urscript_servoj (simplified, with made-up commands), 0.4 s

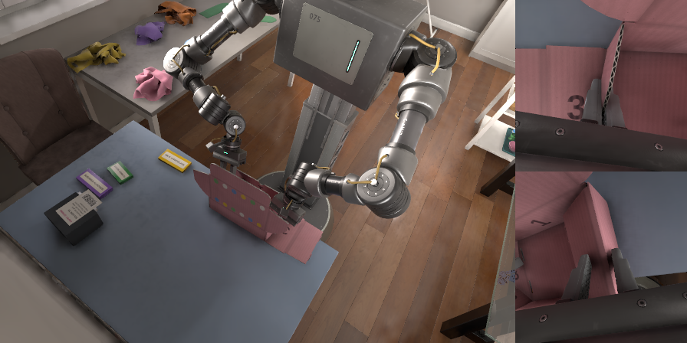R joints 41 33 -77 115 -52 -59 -44, 433 -111 75, 43 25 -87, 5 -97 -25, 28. L joints 70 16 -125 102 -45 -51 -18, 451 127 18, 42 -4 -91, -10 -100 0, 2. Torso joints 852. Base. Camera 961 304 1016, -53 -30 -79, -60 79 10
right: servoj([0.7193, 0.5773, -1.3427, 2.0036, -0.9078, -1.0334, -0.7668])
right: rq_move(190)
left: servoj([1.2159, 0.2791, -2.1775, 1.7824, -0.7887, -0.8946, -0.3063])
left: rq_move(250)
set_torso([0.852])
set_base([0.000, 0.000, 0.0000])

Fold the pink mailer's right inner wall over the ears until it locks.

right: servoj([0.7307, 0.5473, -1.3463, 1.9617, -0.9576, -1.0369, -0.7404])
right: rq_move(192)
left: servoj([1.2109, 0.2743, -2.1864, 1.7605, -0.7677, -0.8742, -0.3377])
left: rq_move(253)
set_torso([0.851])
set_base([0.000, 0.000, -0.0005])
